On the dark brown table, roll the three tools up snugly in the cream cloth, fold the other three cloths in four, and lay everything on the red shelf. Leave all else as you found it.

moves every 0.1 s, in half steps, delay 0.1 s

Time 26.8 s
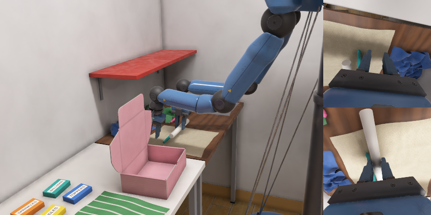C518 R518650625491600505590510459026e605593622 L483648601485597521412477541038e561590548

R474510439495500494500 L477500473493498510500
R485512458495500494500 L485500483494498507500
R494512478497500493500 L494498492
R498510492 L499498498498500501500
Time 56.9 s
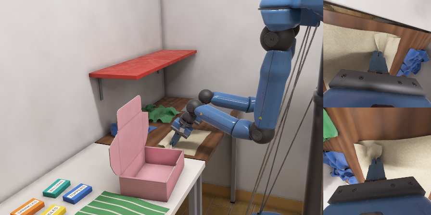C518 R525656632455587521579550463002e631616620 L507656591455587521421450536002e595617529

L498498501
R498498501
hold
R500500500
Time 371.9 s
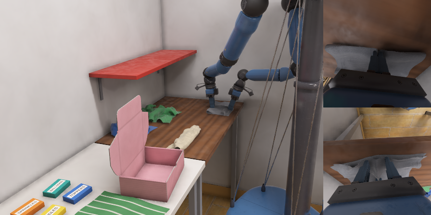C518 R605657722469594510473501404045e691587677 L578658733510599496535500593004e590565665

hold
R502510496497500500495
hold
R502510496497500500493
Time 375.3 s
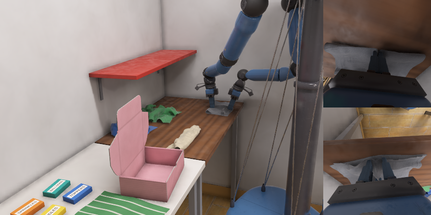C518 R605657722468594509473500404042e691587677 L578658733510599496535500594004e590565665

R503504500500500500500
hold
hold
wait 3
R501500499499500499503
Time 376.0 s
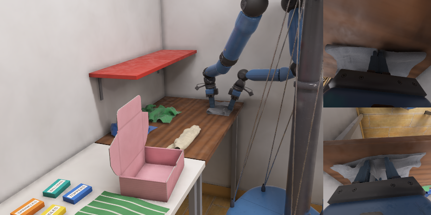C518 R605657722468594509473500404042e691587677 L578658733510599496535500594004e590565665

R501496499499500499507
R500490500
R500484500499500499518
R499486501499502493500
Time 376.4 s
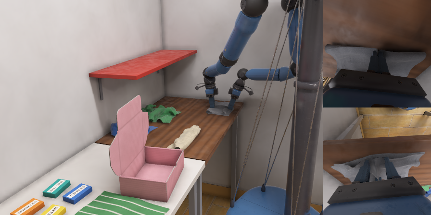C518 R605655722469595509473500404048e691587677 L578658733510599496535500594004e590565665

R493496504495504486519
R486504508492508480500
R481508509491508476506
R487510507494506479500
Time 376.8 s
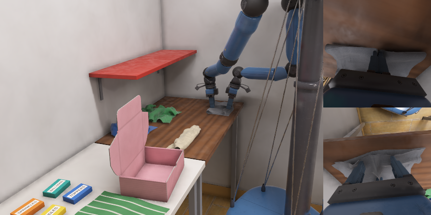C518 R603655723481598506468499405080e685588681 L578658733510599496535500594004e590565665

R494508503496504484500
R500508500
R500510500
R500512500
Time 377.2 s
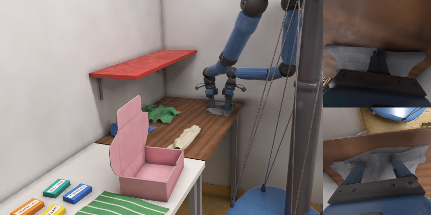C518 R602657724490599504466500406080e678588685 L578658733510599496535500593004e590565665

R500510500
R500510500
R500512500
hold
R500512500500500500494
hold
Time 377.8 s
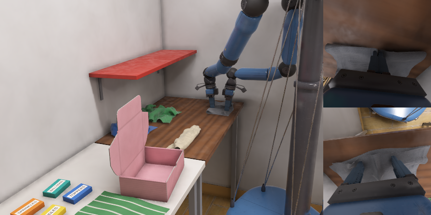C518 R601658724490599504466500406080e677588685 L578658733510599496535500593004e590565665

R500512500499500501494
hold
hold
R501512499500500500500
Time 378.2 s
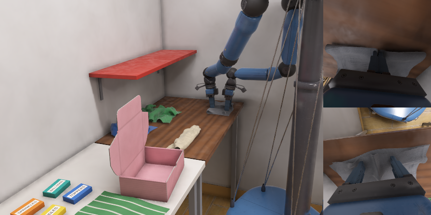C518 R601658724490599503466500406074e677588685 L578658733510599496535500594004e590565665

R500512500500500500493
hold
hold
R500512500500500503504
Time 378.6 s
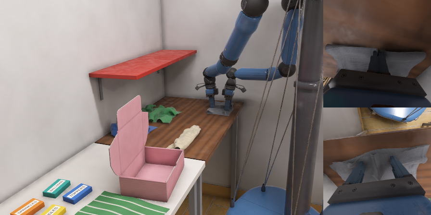C518 R601658724491600503466500406074e677588686 L578658733510599496535500594004e590565665

hold
R501512499500500500500
R501512499500500500493
hold
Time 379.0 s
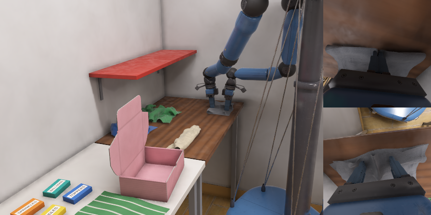C518 R601658724490599504466500406068e677588685 L578658733510599496535500594004e590565665

hold
hold
hold
hold
R503512500500500500493
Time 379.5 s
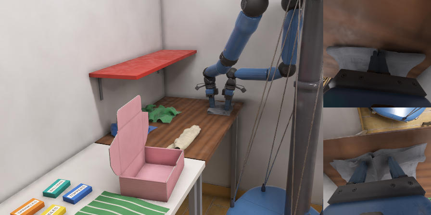C518 R601658724490599504466500406062e677588685 L578658733510599496535500594004e590565665

hold
R503512500500500500493
hold
R504512499500500500494
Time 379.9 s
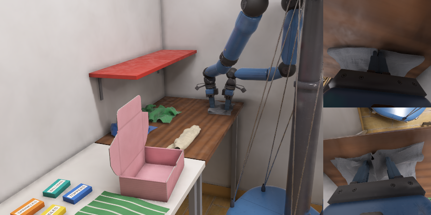C518 R601658724490599504466500406049e677588685 L578658733510599496535500594004e590565665

hold
R504512499499500499493
hold
R503512500500500500493
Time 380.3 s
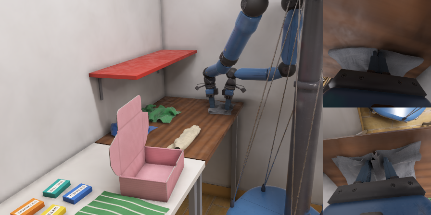C518 R601658724490599503466500406037e677588685 L578658733510599496535500594004e590565665

hold
R503512497500500500493
hold
R503512500500500500494
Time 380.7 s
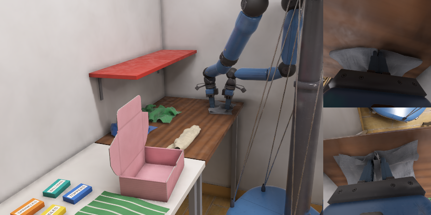C518 R601658724490599504466500406024e677588685 L578658733510599496535500593004e590565665

hold
R504512499499500501492
hold
hold
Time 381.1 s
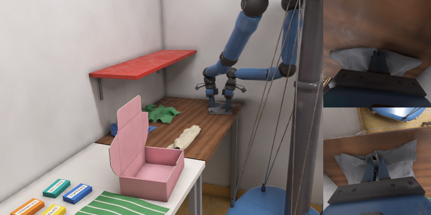C518 R601658724489599504466500406014e677588685 L578658733510599496535500593004e590565665

hold
R503512497499500499493
R503512497499500499493
R503512497500500500495
R503512497500500500495
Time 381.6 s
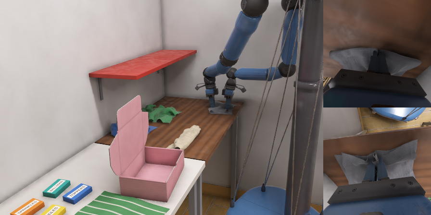C518 R601658724490599504466500406010e677588685 L578658733510599496535500593004e590565665

R503512497499500499495
hold
hold
hold
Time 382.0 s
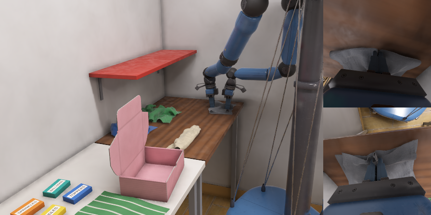C518 R601658724490599504466501406009e677588686 L578658733510599496535500593004e590565665

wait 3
R503510497 L500498500
R503504497 L500494500
R503496497499502501500 L499486499
R501484499 L499474501
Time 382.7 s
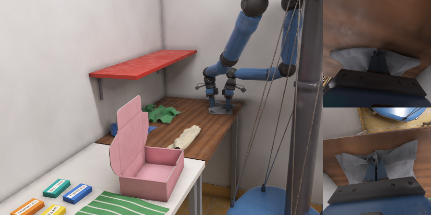C518 R601658724490599504466500406008e677588685 L578657733510599496535500594004e590566664

R500472500500502500500 L500466500
R500466500 L500462497
R500464500 L499460499
R500464500 L500460500499498501500
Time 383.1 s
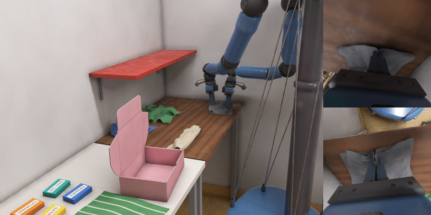C518 R601652724490599504465500406007e678588685 L578650733510599497535500594004e591569661

R500464500500498500500 L500460500
R500464500 L500460500500498500500
R500462500500498500500 L499460499
R500462500 L500460497500498500500
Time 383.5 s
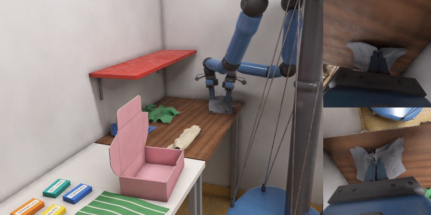C518 R601643724490599504466500406007e678588685 L578640733510599497534500594004e591571658

R500464500500498500500 L500460497
R500466500499496499500 L500462497499496499500
R500468503499492499500 L500466497499490499500
R501470504500486500500 L499470496500484500500
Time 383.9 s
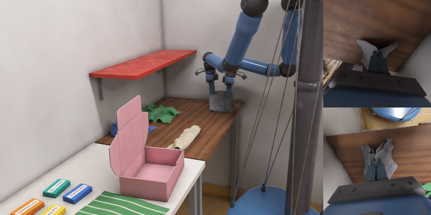C518 R601636724490599503468500405007e677588685 L578632732510599497532500595004e592572657

R501470507500478500500 L498470491500478500500
R501470510500472500500 L496470487500472500500
R501474513500470500500 L494474484500470500500
R499480514500470500500 L495480483500470500500
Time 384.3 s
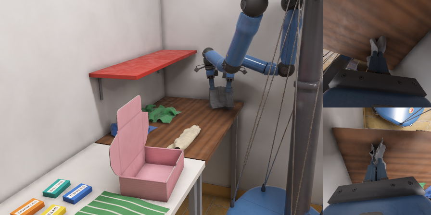C518 R602629726490599502483500401007e676588686 L577625731510599498516500599004e592573654

R497488514500468500500 L496488484500470500500
R498496513501470501500 L496496487500470500500
R497498514503470500500 L499500487503470500500
R495498513503470500500 L499498487503470500500
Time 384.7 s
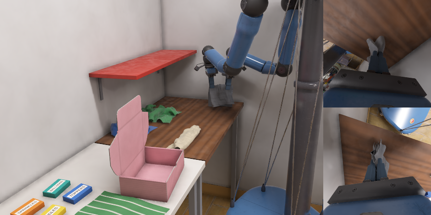C518 R601626729489599499509501400007e673588688 L576623727510599502490499600004e592576649

R492498512503470500500 L498498486501470501500
R492498512503470500500 L501498486501470501500
R494498514503470500500 L502498487503470500500
R492498512503470503500 L502500487503470500500
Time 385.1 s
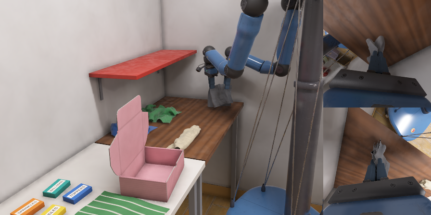C518 R600626732489599499530502405007e671588690 L576622724509600505470498595004e593578646

R491500511503470503500 L500500489503470500500
R490500512503470500500 L502500487501470501500
R488500511503470500500 L502498490501470501500
R488498511503470503500 L503500492503470503500
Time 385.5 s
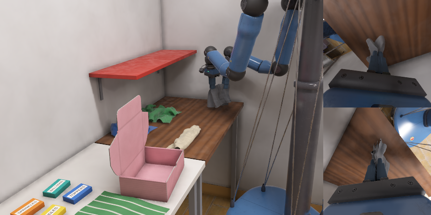C518 R598626735488599498551504414007e668588692 L576622722506599509449496586004e594581641

R490500509503472503500 L505500493504470504500
R488500508504472504500 L505500493504470504500
R486500508504470504500 L506502492503470503500
R484500509504470504500 L506502492503470503500
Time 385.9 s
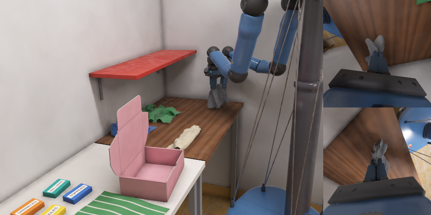C518 R595626737487599498569508428007e666587693 L577622720501599512431492572004e596582637

R484502509504470504500 L505502493504470504500
R486502508503470503500 L505502493504470504500
R487502509503474503500 L505502493503474503500
R488502508503478503500 L503502494503478503500
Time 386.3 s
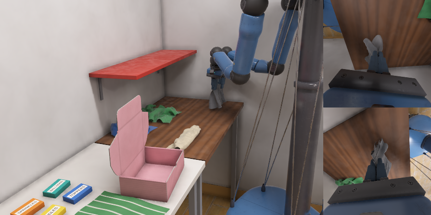C518 R592627739484599497584512447007e664587695 L578623719495599515416488553004e598584634

R491502505503484503500 L504500496501484501500
R494500503501490501500 L504500499501490501500
hold
hold
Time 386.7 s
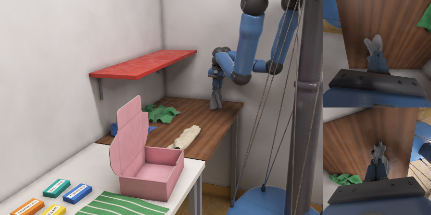C518 R590627740483598496590514458007e662586696 L579623718492599515410486542004e599584632

hold
hold
hold
hold
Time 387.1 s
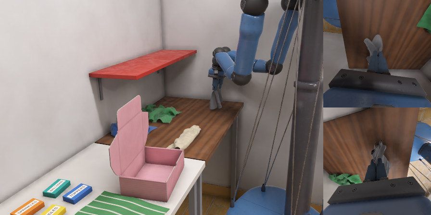C518 R589627740483598496590514458007e662586696 L579623718492598515410486542004e599584632

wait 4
R496502501 L496502501
R491504502 L491504502
R488508505 L487508504
R484512506 L484512506
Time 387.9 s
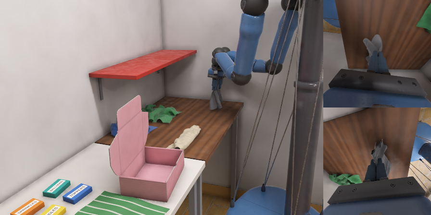C518 R589627741483598496590514458007e662586697 L578624718492598515410486542004e599584633

R490512504 L490514504
R500512500 L500512500
R512510495500500503500 L513510493501498501500
R522508488 L525508488
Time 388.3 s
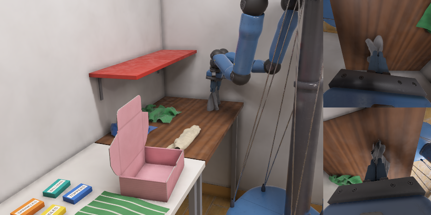C518 R587630742483599496590514458007e660586697 L576627719492598515410486542004e598584633

R527508486501500501500 L530508486501500501500
R530508486501500501500 L532508484
R527508488 L529510487
R525510488 L526512487
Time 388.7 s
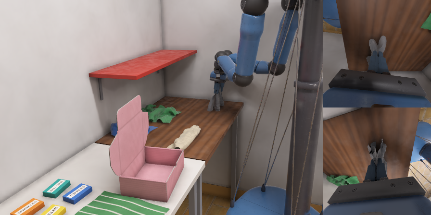C518 R592632739481598497589516458007e666587694 L582628716490598516410485541004e600585629

R523512490501500501500 L525512488501500501500
R523512490 L525512488
R523512490 L525512488
R522512488 L525512488500500503500
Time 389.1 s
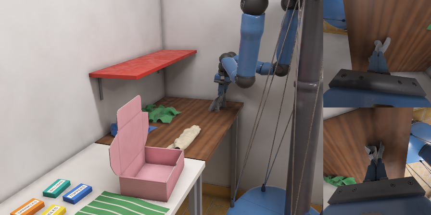C518 R597635736481598497589517458007e672588690 L588631713490598516410484541004e602586625

R520512490501498501500 L523514490
R520512492 L523514490
R522516491 L522514488
R520516490 L522516488
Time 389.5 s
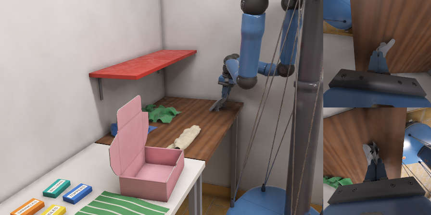C518 R603638734480598498590517459007e677588685 L594635711488598516411483541004e604587621

R520516490 L520518490
R519516491 L522518491
R519516491 L522518491
R517516492 L522518491
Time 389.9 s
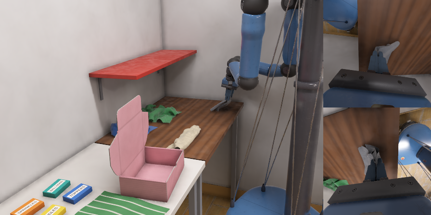C518 R607641732480598498589517459007e680588683 L598638709488598516411483541004e604587619

R519516491 L520520490
R519518491 L520520490
R517518492 L520520490
R517518492 L519520491
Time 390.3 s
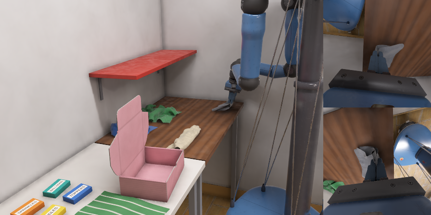C518 R611646730480598498590517459007e684588679 L603643706488598516411483541004e605588616

R517516492 L519520491
R517518492 L519520491
R517518492 L517522492
R514518492 L517522492
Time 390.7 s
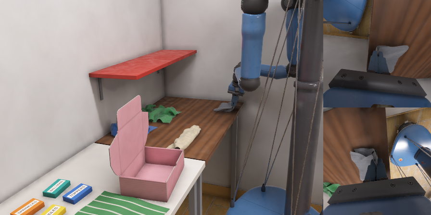C518 R615649729480598498589517459007e686587677 L607647705488598516411483541004e605588615

R514518492 L516522491
R514518492 L516522491
R513516493 L516520494
R512514495 L512518495
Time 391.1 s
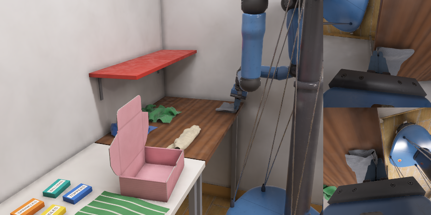C518 R618654727480598498590517459007e689587675 L611653703488598516411483541004e606588614

R510510496 L507512496
R506506497 L506508497
hold
hold
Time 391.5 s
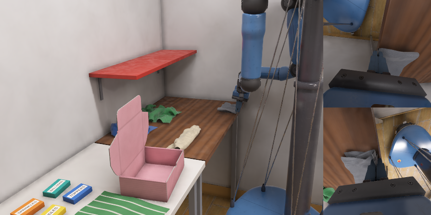C518 R620656726480598498589518459007e690587674 L612655702488598516411483541004e606588614

hold
R503498500500500500508 L501498499500500500511
R504496499500500500522 L506496497500500500524
R506494497 L507496496
R509494498500500500533 L507496496500500500536
